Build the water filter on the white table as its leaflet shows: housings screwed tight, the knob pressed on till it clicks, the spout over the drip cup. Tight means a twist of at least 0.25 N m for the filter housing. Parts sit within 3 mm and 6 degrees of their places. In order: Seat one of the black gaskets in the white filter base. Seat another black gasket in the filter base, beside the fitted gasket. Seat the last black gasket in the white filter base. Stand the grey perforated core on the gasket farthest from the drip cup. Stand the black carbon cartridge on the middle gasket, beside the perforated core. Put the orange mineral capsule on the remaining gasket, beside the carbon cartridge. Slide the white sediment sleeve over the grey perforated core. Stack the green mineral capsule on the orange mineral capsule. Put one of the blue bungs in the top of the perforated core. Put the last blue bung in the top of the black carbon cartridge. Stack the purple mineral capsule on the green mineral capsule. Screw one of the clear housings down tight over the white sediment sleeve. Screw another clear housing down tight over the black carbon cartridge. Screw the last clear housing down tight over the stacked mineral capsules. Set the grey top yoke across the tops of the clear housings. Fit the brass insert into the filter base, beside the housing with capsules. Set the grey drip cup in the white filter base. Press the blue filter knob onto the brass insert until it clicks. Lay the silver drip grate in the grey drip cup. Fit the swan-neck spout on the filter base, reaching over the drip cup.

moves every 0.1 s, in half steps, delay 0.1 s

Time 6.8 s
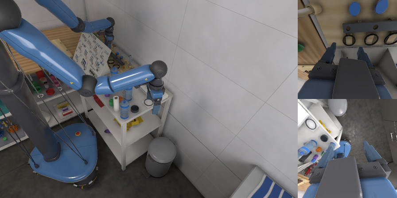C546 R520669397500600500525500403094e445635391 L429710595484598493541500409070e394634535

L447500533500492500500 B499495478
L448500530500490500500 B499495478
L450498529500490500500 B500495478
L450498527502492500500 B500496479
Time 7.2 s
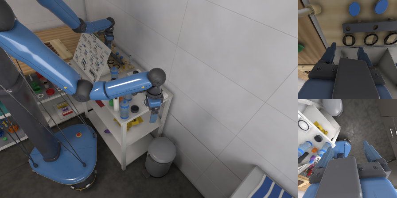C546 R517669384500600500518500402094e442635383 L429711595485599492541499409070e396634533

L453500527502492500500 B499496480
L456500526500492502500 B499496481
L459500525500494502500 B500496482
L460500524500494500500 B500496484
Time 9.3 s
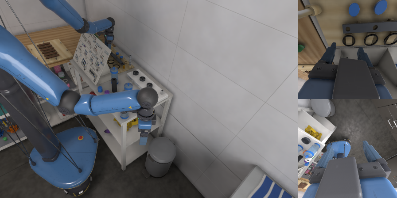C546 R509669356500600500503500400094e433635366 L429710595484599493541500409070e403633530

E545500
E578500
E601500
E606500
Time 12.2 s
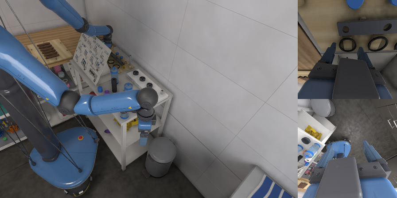C546 R509669355500600500503500400094e433635366 L425726592484598493541500409070e403631532

L498512499
hold
L500500500
hold
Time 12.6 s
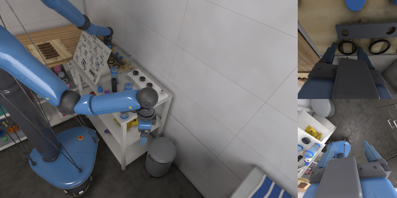C546 R509669356500600500503500400094e433635366 L425728592484598493541500409062e404629535

hold
hold
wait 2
L500494500
L500488500
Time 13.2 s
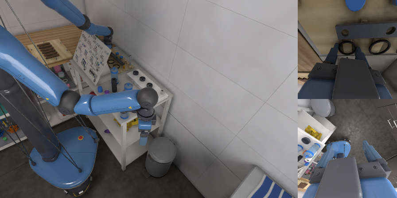C546 R509669356500600500503500400094e433635366 L425728592484598493541500409055e404629535

L500484500
L500482500
L498490499
hold
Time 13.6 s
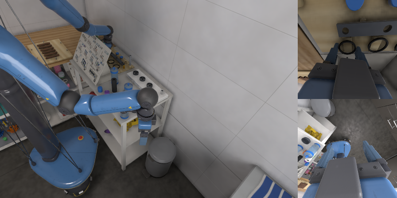C546 R509669356500600500503500400094e433635366 L425725592484598493541500409055e403632532

hold
hold
L500498500
hold
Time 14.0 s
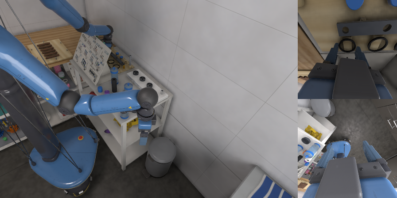C546 R509669356500600500503500400094e433635366 L425725592484598493541500409054e403632532

hold
hold
hold
L500500500500500500512
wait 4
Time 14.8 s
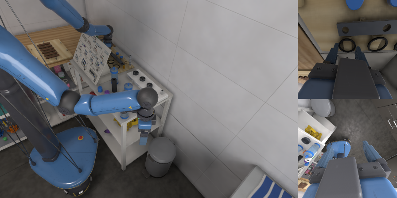C546 R509669356500600500503500400094e433635366 L425725592484598493541500409059e403632532

hold
hold
L497502500
L496508499
L497512500
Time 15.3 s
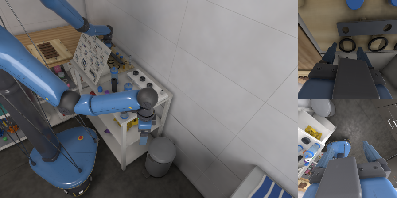C546 R509669356500600500503500400094e433635366 L425725592484598493541500409066e403632532

L500514500
L500514500
L500512500502500501479
L500506500
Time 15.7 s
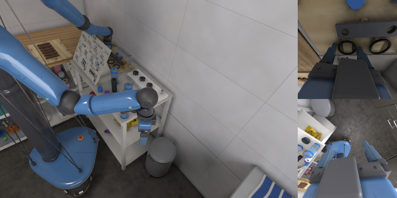C546 R509669356500600500503500400094e433635366 L425729592483598493541500409066e404629534

hold
hold
hold
hold
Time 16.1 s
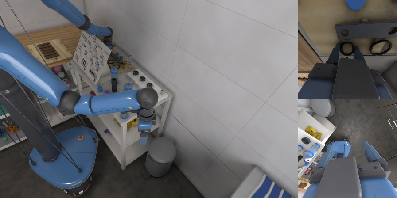C546 R509669356500600500503500400094e433635366 L425729591483598493541501409046e404629535

hold
hold
L500496500
L500488500
L500482500
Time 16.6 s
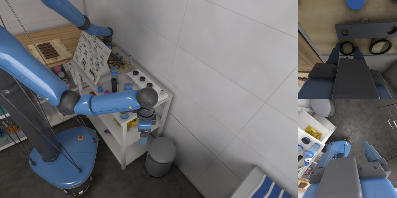C546 R509669356500600500503500400094e433635366 L425729591483598493541501409046e404629534

L500480500
L500488500
hold
hold
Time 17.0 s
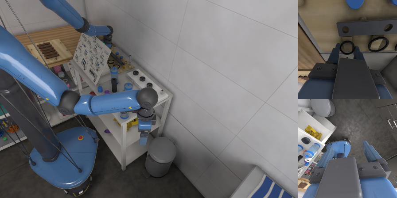C546 R509669355500600500503500400094e433635366 L425725591483598493541501409045e403632531

hold
L500498500
hold
hold
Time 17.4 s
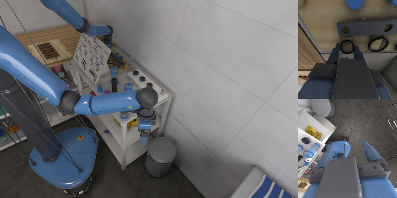C546 R509669356500600500503500400094e433635366 L425725592483598493541501409046e403632531

L498500499
hold
L500498500498500499467
L505486504501494496500
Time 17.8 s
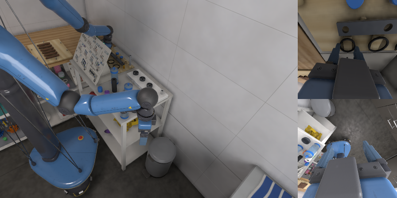C546 R509669356500600500503500400094e433635366 L425725591483598493541501409045e402632531

L509474507503484493500
L514462511507470488500
L516456515510464485500
L513464513507476488500
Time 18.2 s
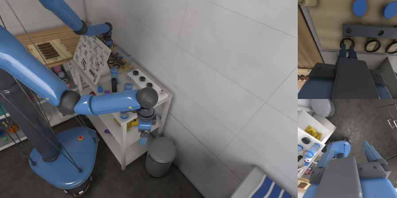C546 R509669356500600500503500400094e433635366 L427719594492600495555500417012e400635529

L509476507503488493500
L505488504501494498500
hold
hold
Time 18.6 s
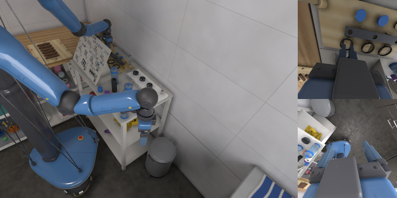C546 R509669356500600500503500400094e433635366 L429714595496600497563500422012e398637526

hold
hold
L498498503 B501499500
L495500506 B503497500
L491500508 B505495500
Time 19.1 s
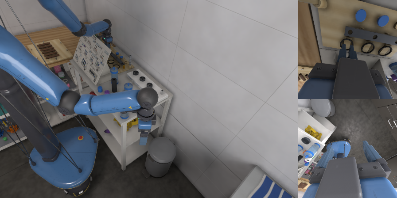C546 R509669355500600500503500400094e433635365 L429714595496600497563500422012e399637527

L488498511 B506494500
L486498514 B507493500
L483500515 B508491500
L481500518 B509490500
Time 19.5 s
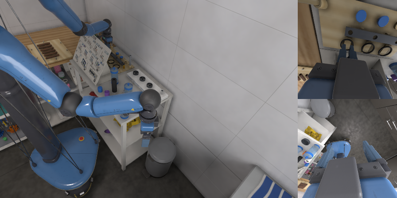C546 R511669353500600500503500400094e436635363 L429714595496600497562500422012e401635526

L479498519 B510490500
L479498519 B511490500
L479500519 B511490501
L481500521 B510490501
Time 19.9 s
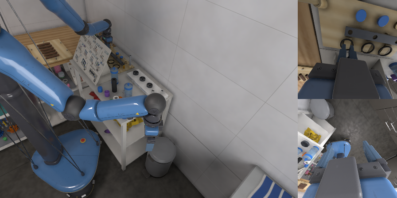C546 R516669348500600500503500400094e441635359 L429714595496600497563500422012e404633525

L481500518 B509490500
L482498516 B508491500
L485496516 B507493500
L486500512 B506494500
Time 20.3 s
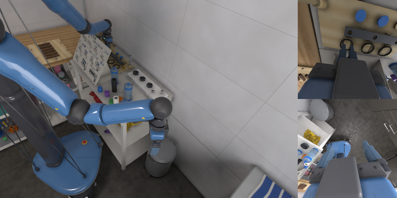C546 R521669345500600500503500400094e445635355 L429714595496600497563500422012e407631525

L491502508 B505495500
L496500505
hold
hold
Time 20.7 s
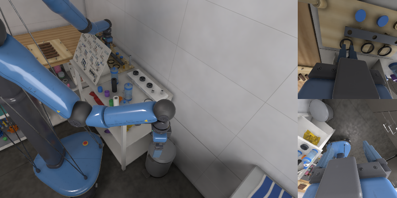C546 R523669342500600500503500400094e447635353 L429714595496600497563500422012e409629525

L496500502
hold
hold
hold
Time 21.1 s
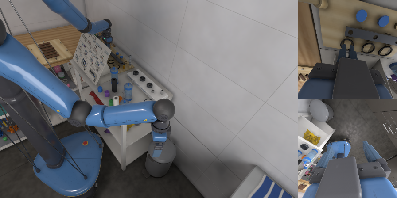C546 R522669343500600500503500400094e447635353 L429714595496600497563500422012e409629525

L495508496
L491518492
L483530489
L478536485
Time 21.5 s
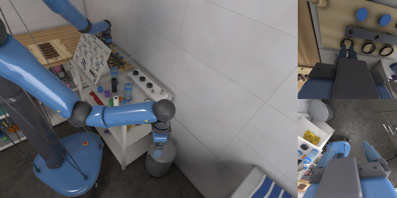C546 R523669343500600500503500400094e447635353 L428716594496600497563500422012e408630525

L483530489
L491518492
L495508496
hold
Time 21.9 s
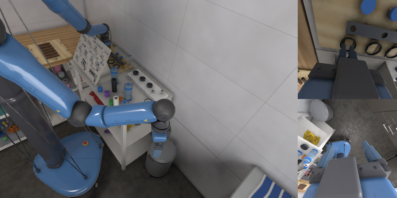C546 R522669343500600500503500400094e447635353 L425723592496600497563500422012e407630524

hold
hold
hold
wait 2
L501506498
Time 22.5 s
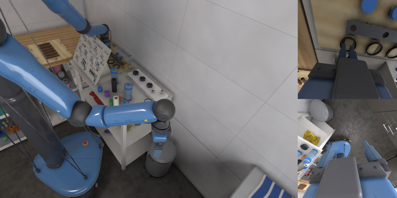C546 R522669343500600500503500400094e447635353 L424723592496600497563500422012e407630524

L504514498501500498500
L503516500
L500514500
L500510500
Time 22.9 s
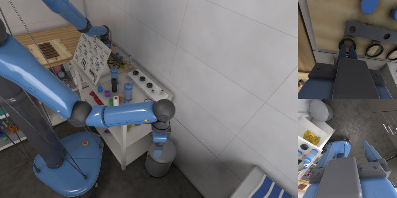C546 R522669343500600500503500400094e447635353 L425726592497600498563500422012e407629525

L500510500
hold
L500502500
hold
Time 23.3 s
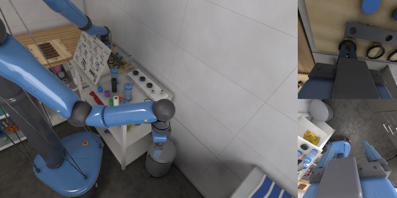C546 R522669343500600500503500400094e447635353 L425728592497600498563500422012e408627528

hold
hold
L498500499500500500511
hold
hold
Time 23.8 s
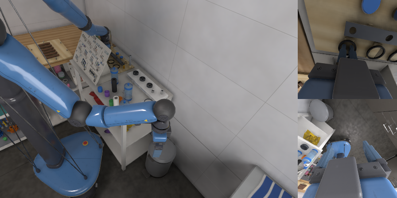C546 R522669343500600500503500400094e447635353 L425728592497600498563500422014e408627528

hold
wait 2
L502488501
L502472501
L501456498
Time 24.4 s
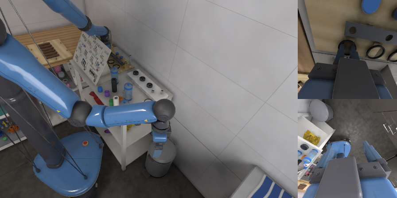C546 R522669343500600500503500400094e447635353 L425727592497600498563500422021e408628527

L506444492
L521450483
L536466475
L545480469
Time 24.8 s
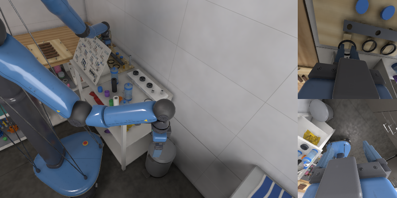C546 R522669343500600500503500400094e447635353 L427717590497600498563500422021e406635518

L546488468
L536492475
L523496485
L509498495
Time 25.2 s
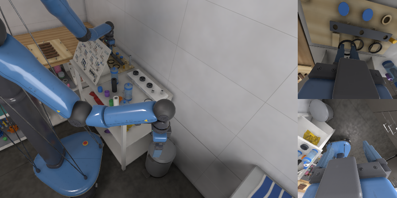C546 R523669343500600500503500400094e447635353 L436713584496600498563500422021e409638512

hold
hold
hold
B500499500
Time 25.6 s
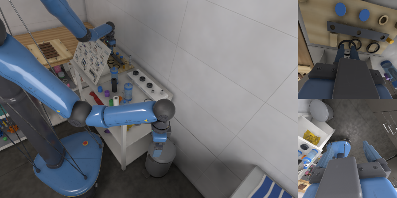C546 R522669343500600500503500400094e447635353 L438713583497600498563500422021e409638512

B505494500
B513484500
B520473500
B524467500
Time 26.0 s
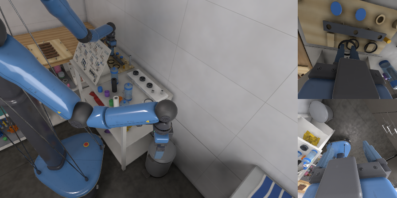C546 R525668340501600499503499400094e450635349 L440714579497600497563499422021e412638509

B525467500
B522471500
B515480500
B506491501
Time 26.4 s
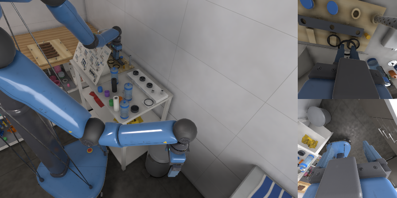C546 R538670323499600501503501400094e461635336 L453712563496600498563501422021e423638495

hold
hold
hold
hold
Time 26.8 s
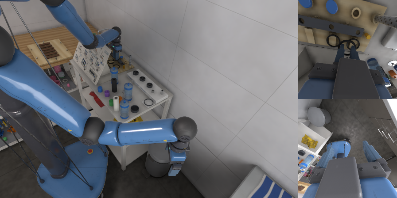C546 R537668325500600500503500400094e462635334 L452714565497600497563500422021e424638493

hold
hold
hold
hold
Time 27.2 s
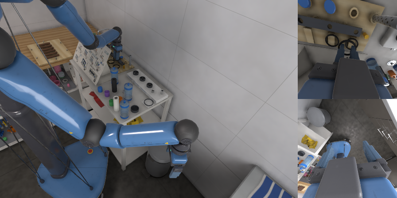C546 R538669323500600500503500400094e462635334 L453713563496600498563501422021e424638493

hold
hold
L501498498
L504490495
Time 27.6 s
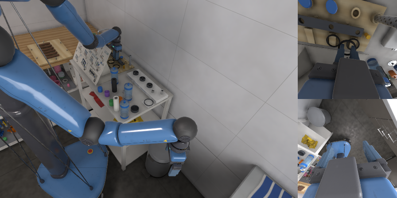C546 R537668324500600500503500400094e462635334 L452713564497600497563500422021e424638493

L509484492
L524486483
L540492473
L561500459
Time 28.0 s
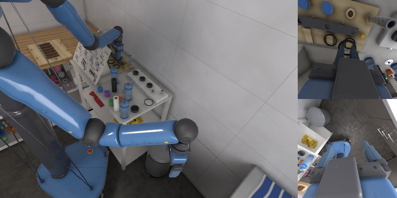C546 R538669323500600500503500400094e462635334 L457711561497600498563500422021e425639491

L580508446
L589512441
L590514439
L589514441
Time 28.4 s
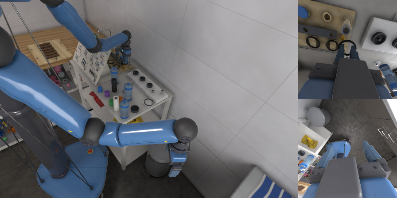C546 R538669324500600500503500400094e462635334 L474713549496600498563501422021e431640486

L584516444
L569518453
L553518463
L534516476
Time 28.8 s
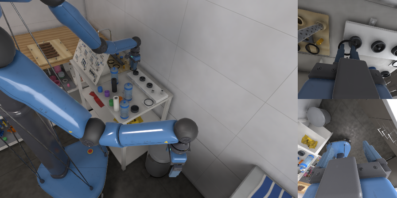C546 R538669324500600500503500400094e462635334 L491717538496600498563501422021e439638483

L518514487
L508508493
hold
hold
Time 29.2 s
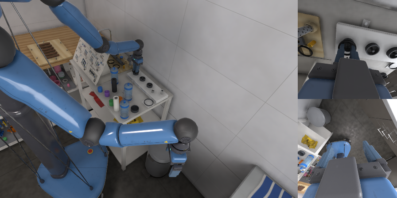C546 R538669324500600500503500400094e462635334 L495719535496600498563500422021e442637483

hold
hold
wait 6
L501506498
L503510497
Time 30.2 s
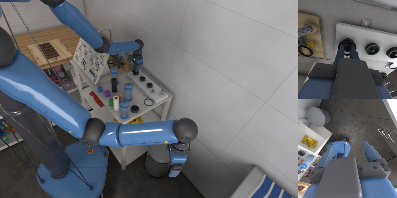C546 R538669324500600500503500400094e462635334 L495719535497600498563500422022e442637483

L504508498
L503506500
L500504500
L498504499
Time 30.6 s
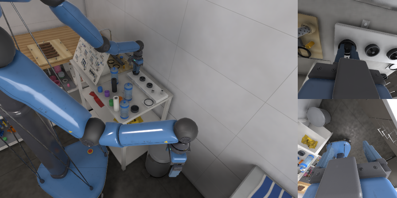C546 R538669324500600500503500400094e462635334 L496721535497600498563500422022e443636484

hold
hold
hold
hold
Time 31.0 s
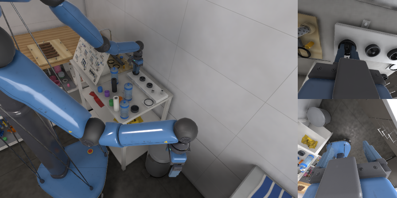C546 R538669324500600500503500400094e462635334 L496722535497600498563500422022e443636484

L500500500500500500493
hold
hold
hold
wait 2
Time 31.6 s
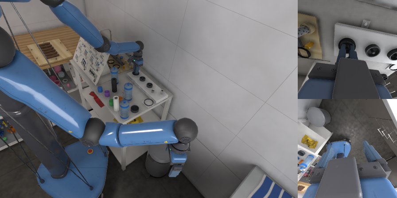C546 R538669324500600500503500400094e462635334 L496722535497600498563500422015e443636484

hold
hold
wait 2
L499484502
L495468503500500500497
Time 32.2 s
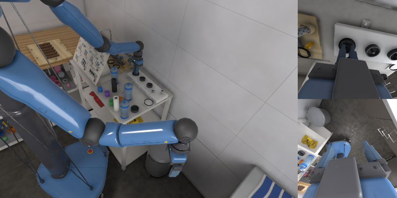C546 R538669324500600500503500400094e462635334 L496721535497600498563500422015e443636484

L479458514
L460456527
L435468543
L414484559
